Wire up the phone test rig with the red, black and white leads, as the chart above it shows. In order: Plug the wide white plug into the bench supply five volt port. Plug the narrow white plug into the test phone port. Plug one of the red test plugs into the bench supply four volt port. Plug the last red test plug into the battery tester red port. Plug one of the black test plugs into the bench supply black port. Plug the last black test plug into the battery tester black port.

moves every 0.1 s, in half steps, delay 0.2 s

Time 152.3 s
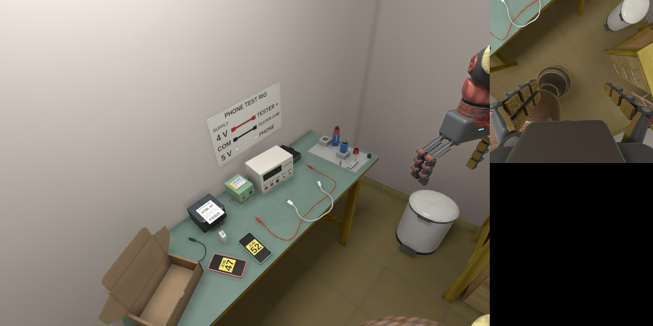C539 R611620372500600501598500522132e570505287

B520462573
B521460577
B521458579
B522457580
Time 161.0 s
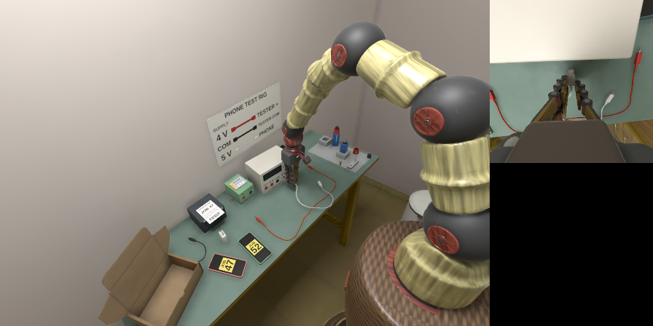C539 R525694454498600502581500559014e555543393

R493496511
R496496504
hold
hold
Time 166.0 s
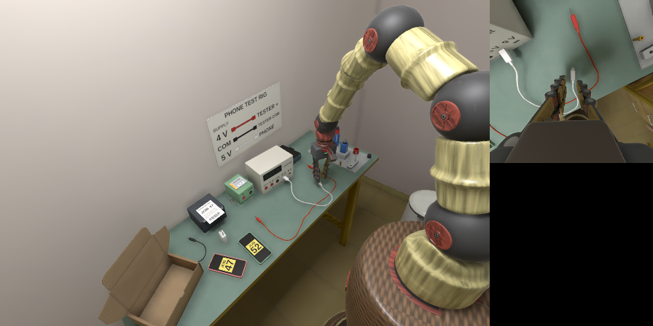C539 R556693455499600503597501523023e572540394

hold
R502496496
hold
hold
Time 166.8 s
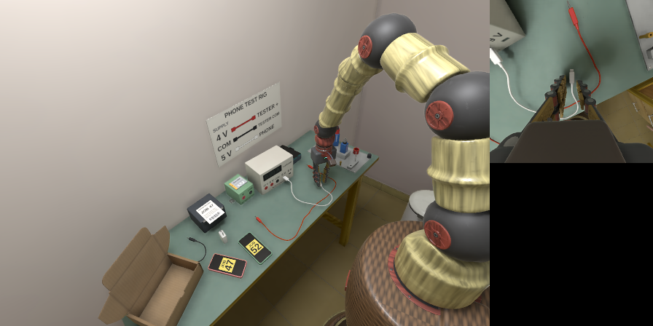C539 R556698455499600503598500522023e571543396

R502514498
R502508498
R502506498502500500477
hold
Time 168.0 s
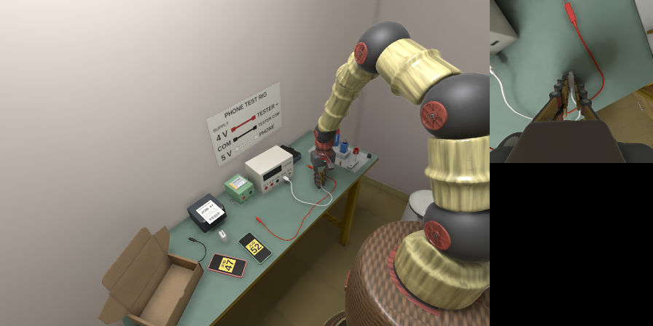C539 R556703456499600502598501518011e571546399

hold
hold
R504488496
R504472496
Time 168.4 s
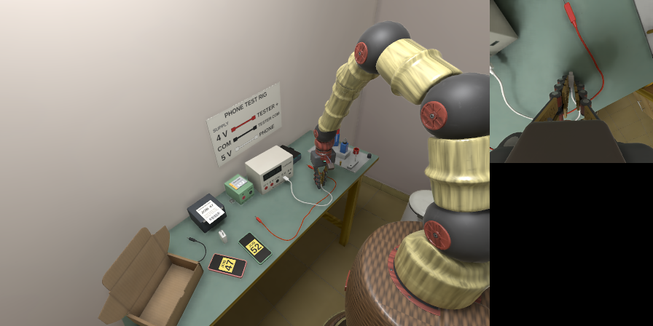C539 R556703456499600502598501518011e571546399

R502448498
R500432498
R496438506500496500500
R495458518498490500500
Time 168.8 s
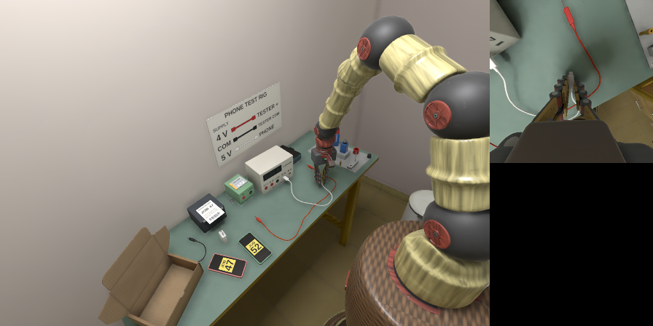C539 R557698455500600503598500518011e572542396

R488480547498478500500
R480492578500464500500
R475498596500456500500
R474498602502452502500
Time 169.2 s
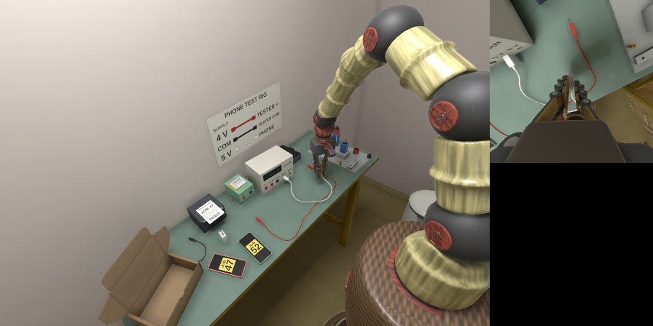C539 R556689458499600503597500524011e572539395

R475496596502454502500
R480498582504460500500
R486510553504472500500
R492520527502486502500
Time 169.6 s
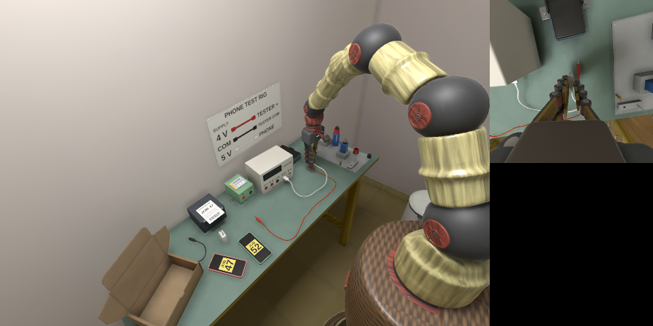C539 R549689482498600501582501558011e569550406

R497524510502494502500
R496522506
R492514507
R487502511
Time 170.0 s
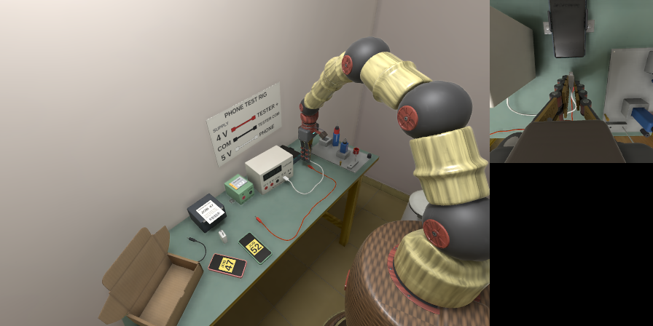C539 R547693491498600502573500568011e568557411

R489496509
R494496502
hold
hold
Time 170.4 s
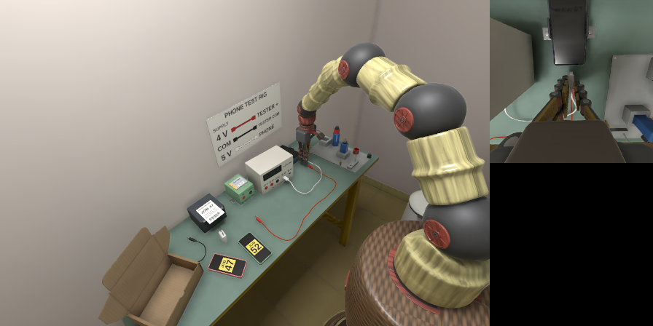C539 R545696493498600502573500569011e567560413

R502496498
hold
R500496498
R496496500
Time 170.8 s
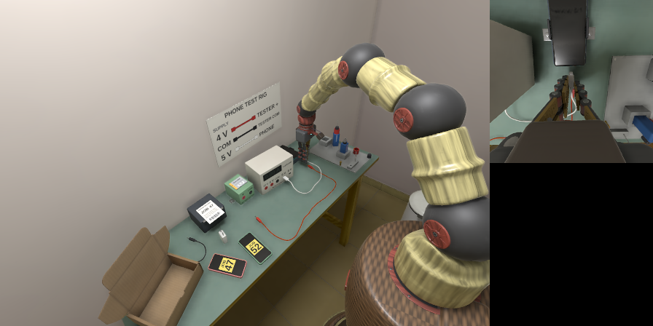C539 R545695494498600502573500568011e567560413

R492496501
R492496503
R494494504
R494494506
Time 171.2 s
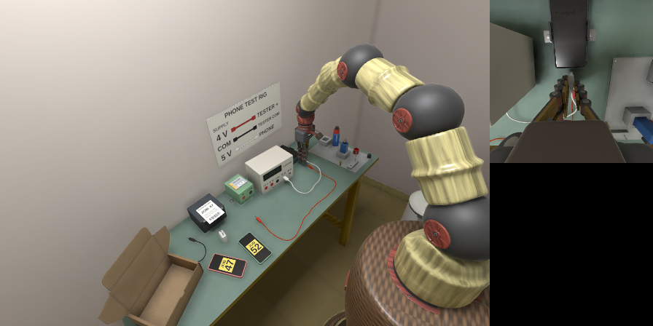C539 R544696494498600502573500568011e566561413

R494496506
R498496504
R500498504
R498500504
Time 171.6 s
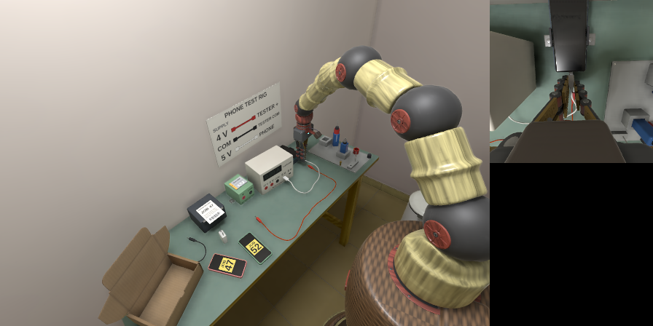C539 R542695496498600502573500569011e565562414

R496502500502502500500
R494500498
R492498497
R494494498
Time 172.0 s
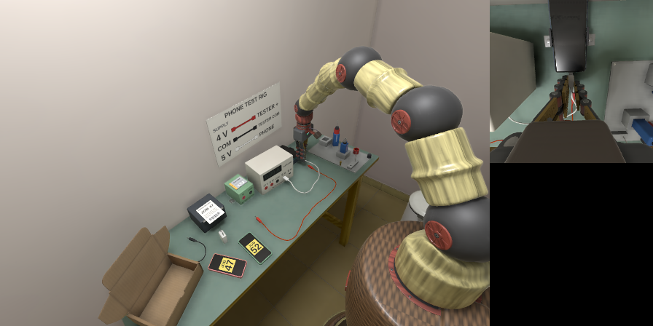C539 R542695496498600503573500568011e565562414

R496492502
R496494504
R493496509
R487496513504500504500
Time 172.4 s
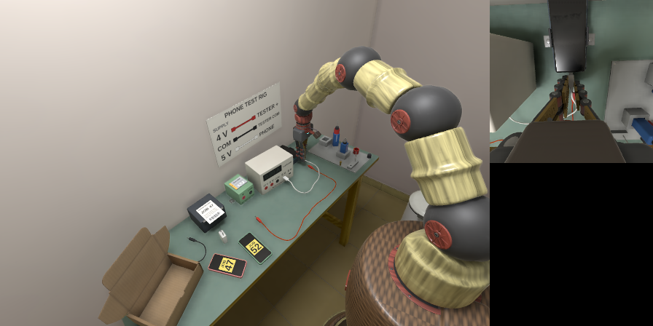C539 R542695496499600502574500568011e565562414

R481496518
hold
R483496517506498504500
hold
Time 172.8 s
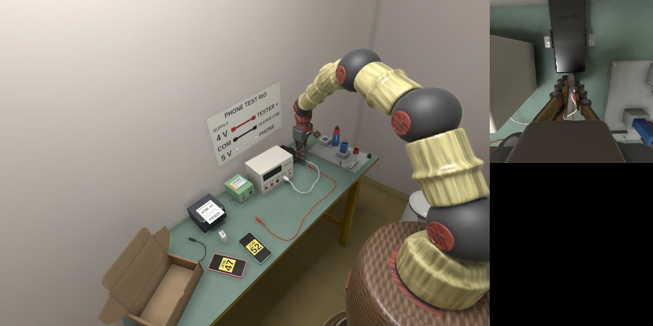C539 R542695496499600501574500568011e565564415

hold
R481494520
R478492524506500506500
R474492526508500505500
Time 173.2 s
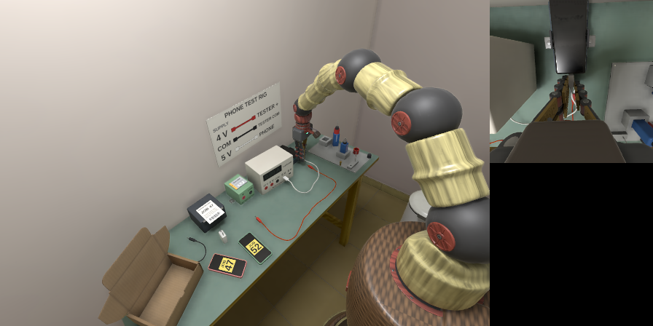C539 R541695496498600502573500568011e564564415

R472492528
R474492528
R476492526
R483494517506500504500
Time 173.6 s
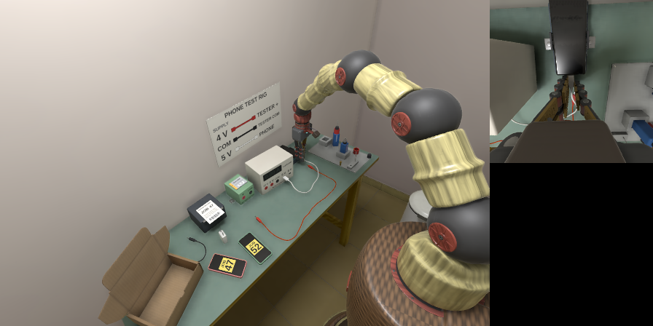C539 R541695497498600501573500568011e564565415

R493496509504500502500
R496498504
R496498502502498500500
R496498500
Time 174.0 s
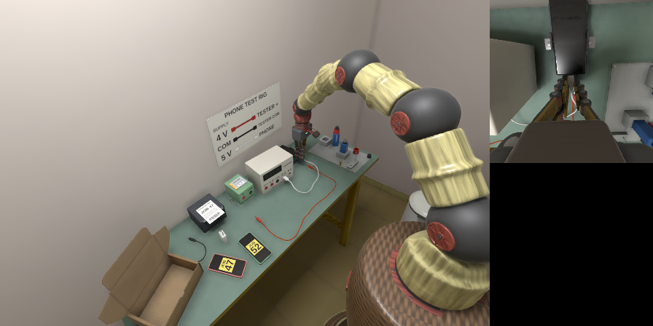C539 R541695497498600501573500568011e564564415

hold
hold
R496498502502500500511
hold
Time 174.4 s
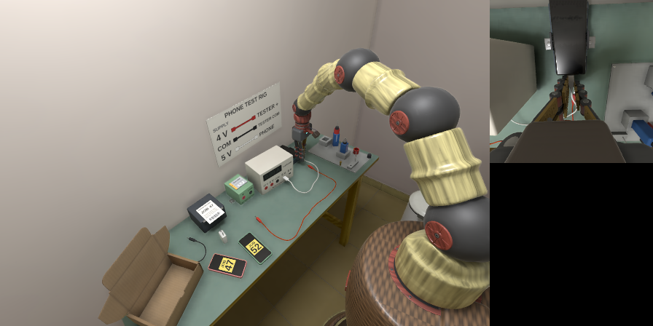C539 R541695497499600502573500568011e564564415

hold
R498498500
hold
hold
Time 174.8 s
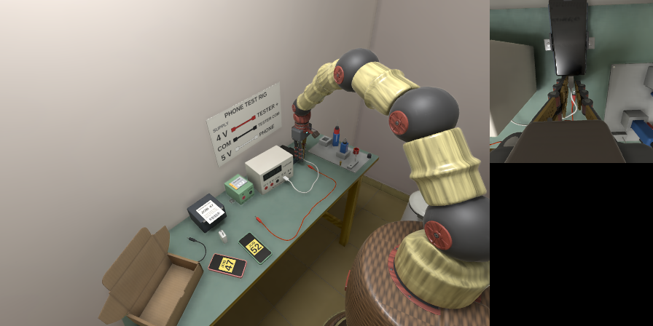C539 R541695497499600502573499568018e564564415

R500494496
R504486494
R511472487
R521460482500502502500
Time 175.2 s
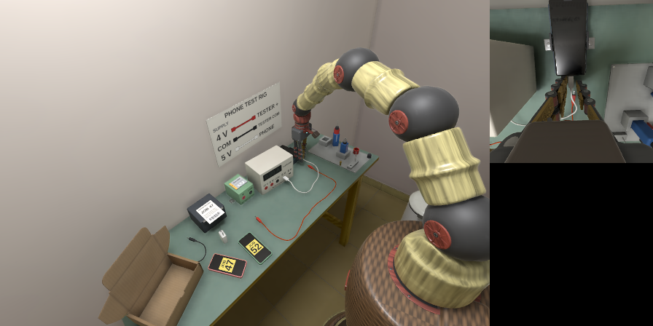C539 R541695497499600502573499568022e564563414

R535464483500506502500
R551480486500510500500
R561496489498514500500
R566500493498518500500
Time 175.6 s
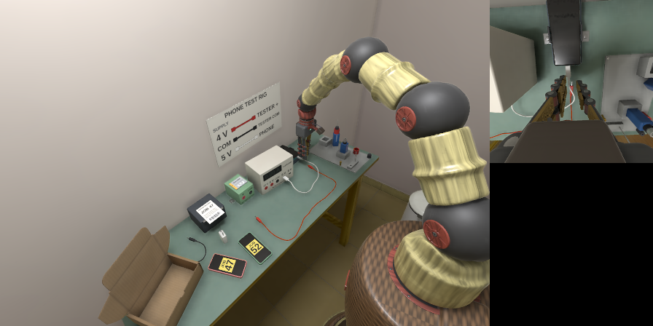C539 R547689494498600503575499566022e567557411

R558514491500516500500
R536530493
R515540493500504498500
R504540496
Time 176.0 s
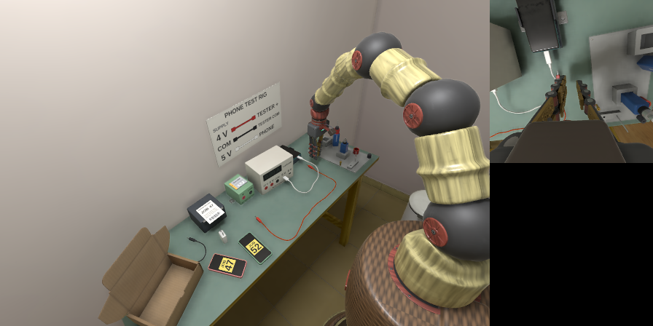C539 R559691493498600503582500557022e574555411

R493530491
R482512479
R474498470
R469494468
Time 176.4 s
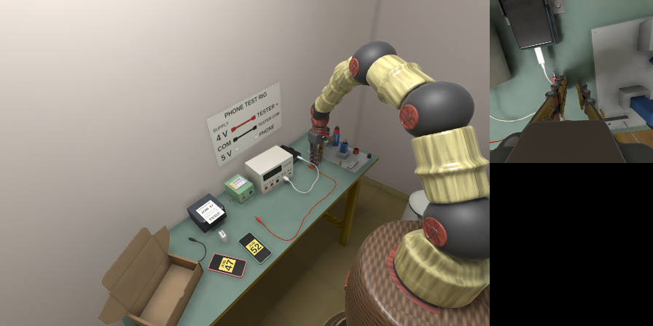C539 R559700492499600502583500556022e574560414

R476496472
R482496481
R489496489
hold
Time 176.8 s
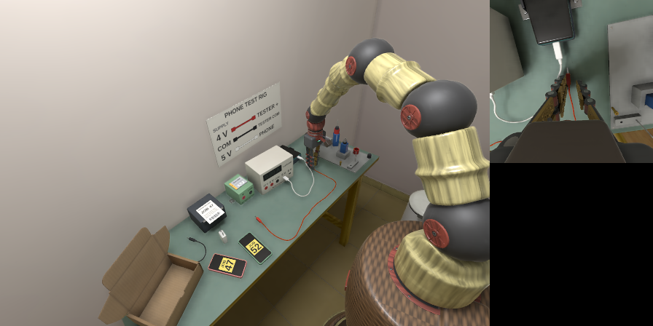C539 R553700486499600503583499556022e571558411

hold
R502496496
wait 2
R502500498
R502504498500498502500
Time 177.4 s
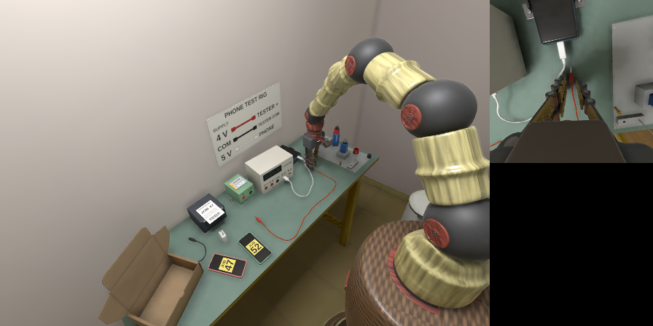C539 R552700485499600502583500556022e570557410

R502508498
R502512496
R502512496
R500508496
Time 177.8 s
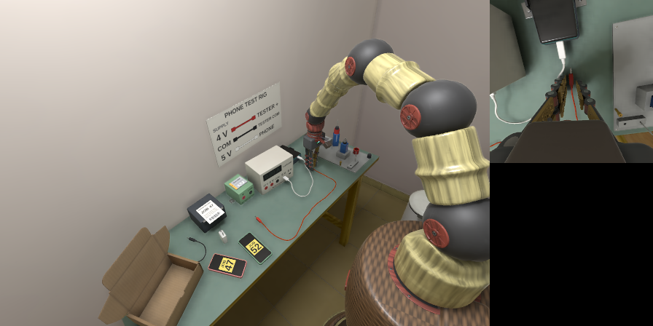C539 R553701486498600502582500557022e570558411

R500504498
hold
hold
R500504498502500500490
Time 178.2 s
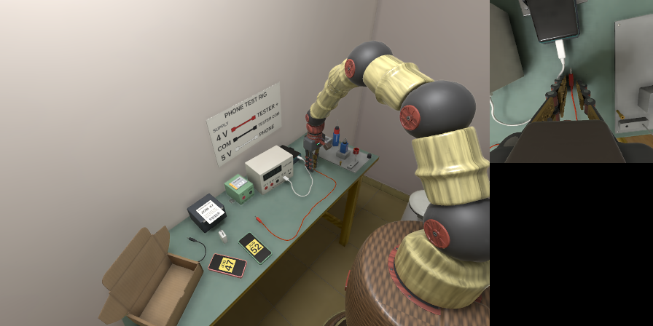C539 R553703485498600502582500557022e570559412

R500504498502500500490
R500504498502500500490
hold
hold
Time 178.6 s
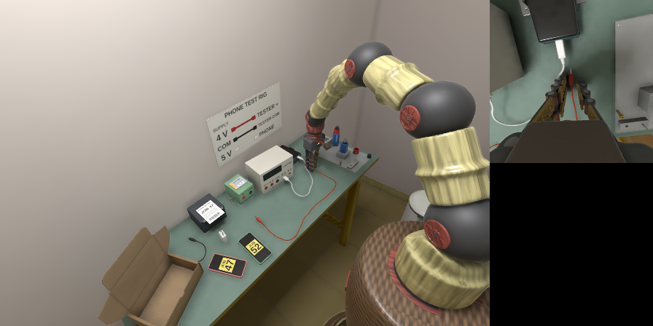C539 R553703485498600502582500557022e570560412

hold
R504504498502500500484
hold
R504502498
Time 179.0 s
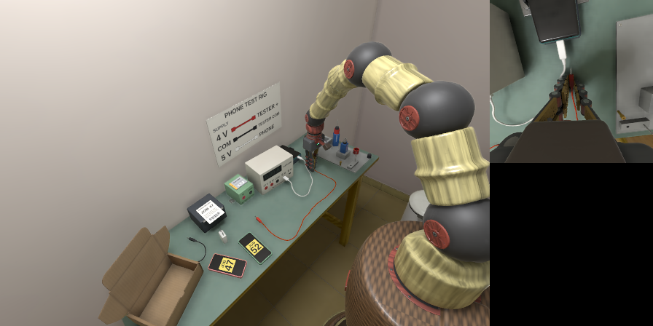C539 R552703485498600502582500557012e570560412

hold
hold
hold
hold
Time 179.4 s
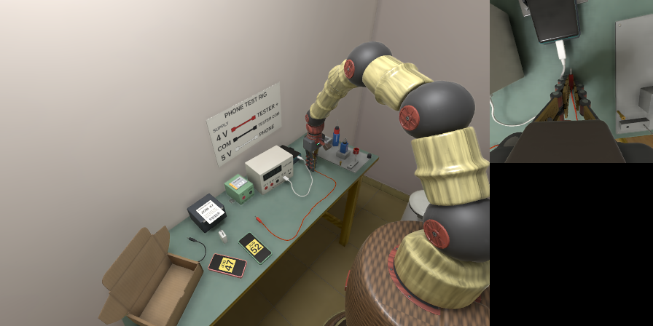C539 R552703485498600502583500556009e570560412

hold
hold
hold
R508494499
R516484501
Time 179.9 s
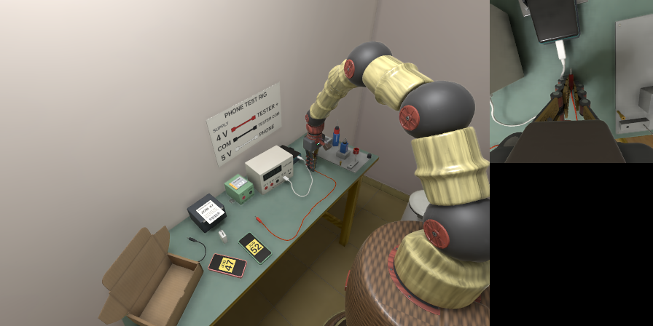C539 R552703485498600502583500556008e570560412

R524466502
R528450502
R522434500
R510430497
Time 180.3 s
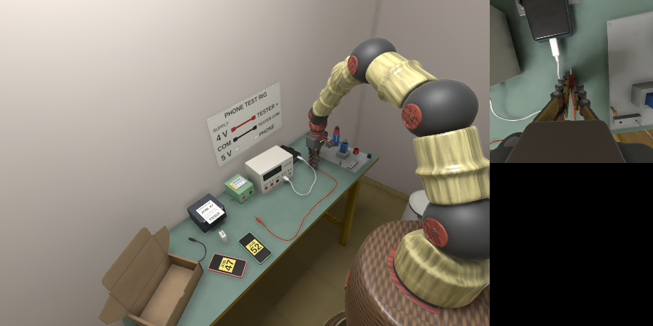C539 R556699486498600503582500557008e572557411

R495450490
R486476477
R474494456500498500500
R465494437500498500500
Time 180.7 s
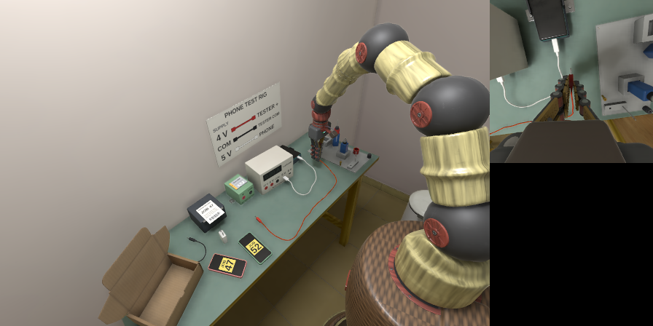C539 R558688485498600503583500556008e574549407

R453496415
R446494406
R444496400498498500500
R444496402
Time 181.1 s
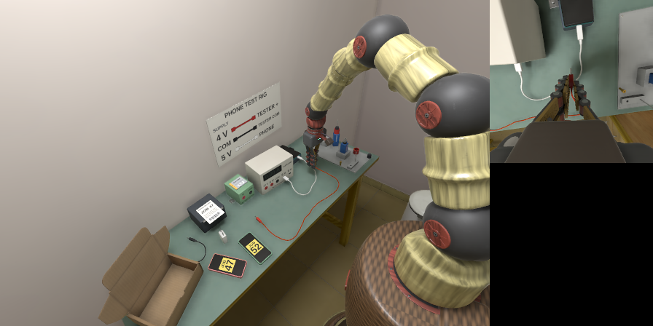C539 R549688470498600503582499557008e570543400

R446498406
R449498414
R444498432500498502500
R434496455
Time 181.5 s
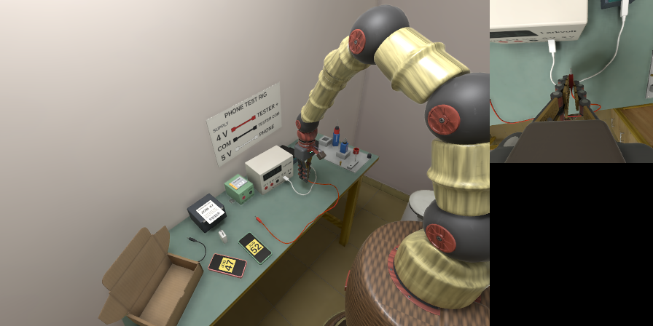C539 R537688450499600503581499558008e563537389

R416498477498498500500
R403502494
R420514498
R448526500
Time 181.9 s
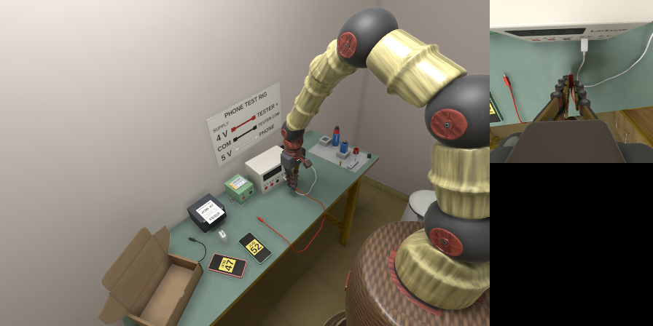C539 R520688442499600503581499559008e555536384

R478530502
R492528505
R495516508
R491504513
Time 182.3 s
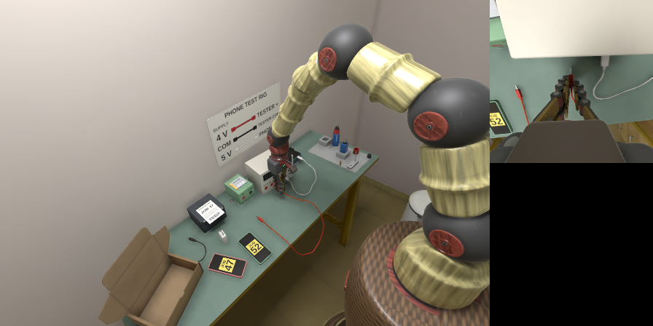C539 R510694442499600502581500559008e547542386

R491498511
R496498504
hold
R500494500
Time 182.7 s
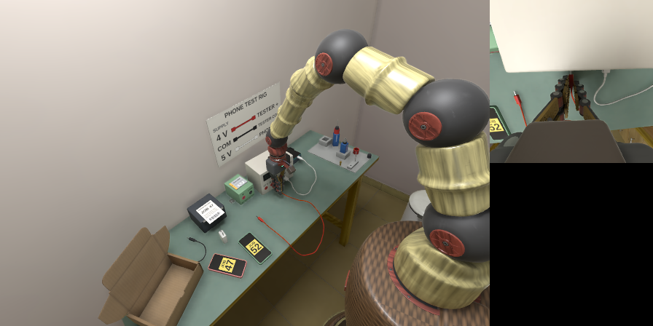C539 R508696445498600502581500559008e546545389

hold
hold
hold
R498498500
R494498502
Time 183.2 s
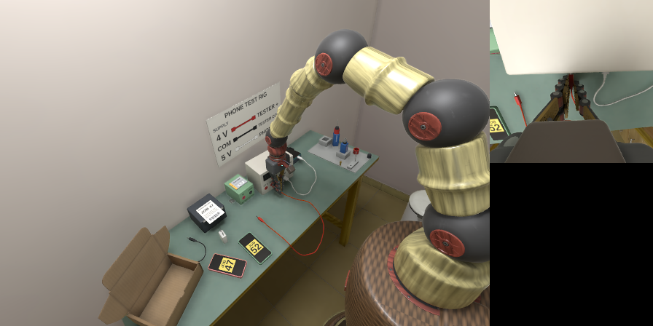C539 R508696445498600502581500559008e546545389

R494496504
R494496506
R496496506
R496496504
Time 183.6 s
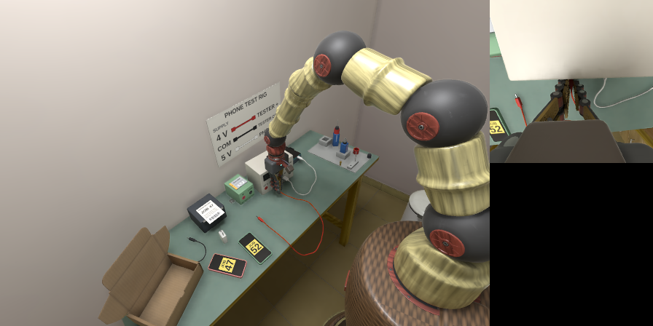C539 R507696446498600502581500559008e545546389

R496496504
R494494504
R494494506502500500500
R493496509
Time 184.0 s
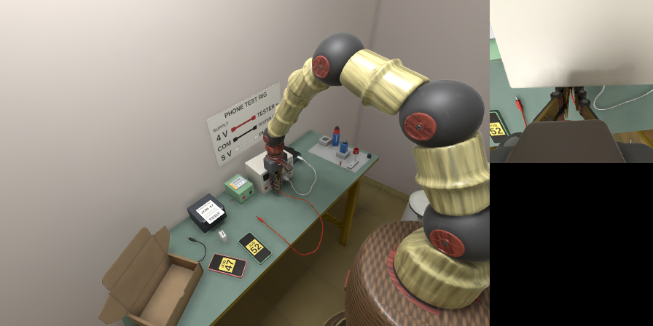C539 R506696448498600502581500559008e545546390

R491494511502500502500
R491494511
R489494513504500504500
R487494515
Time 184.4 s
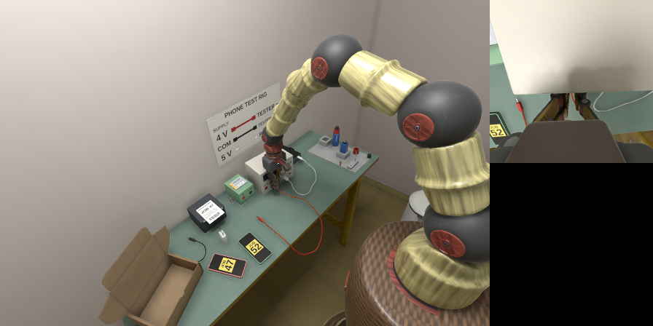C539 R505696449499600502581500559008e544547391

R487492517
R489492515
hold
hold
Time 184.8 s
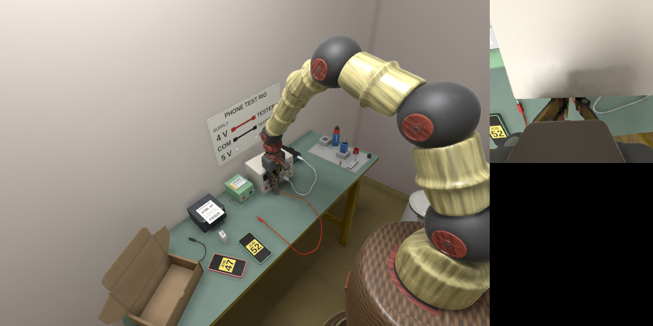C539 R504696450499600502581500559008e544548392

R493494509504500502500
R496496504502500502500
R498496500
R500496500
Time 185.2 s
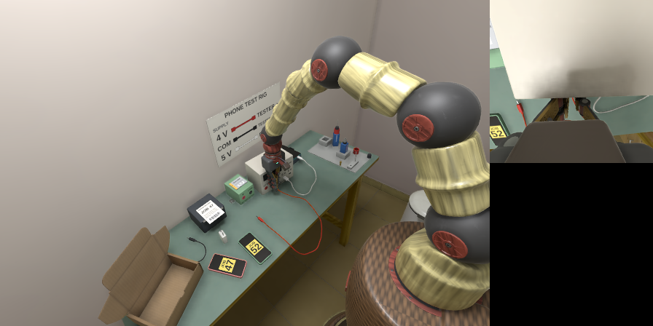C539 R504696450499600503581499559008e543549392

R500496500500500500500
hold
hold
R500498498502500500512
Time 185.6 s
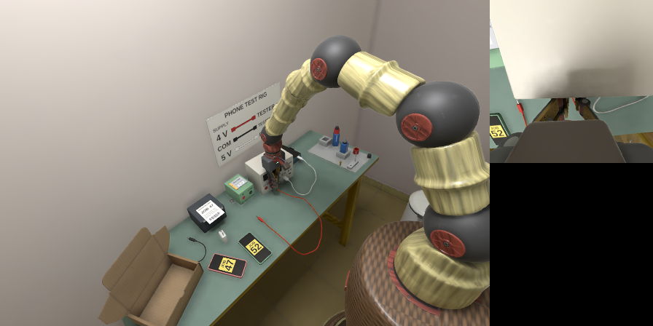C539 R504696450499600502580500559008e544548391

hold
hold
hold
R500496498
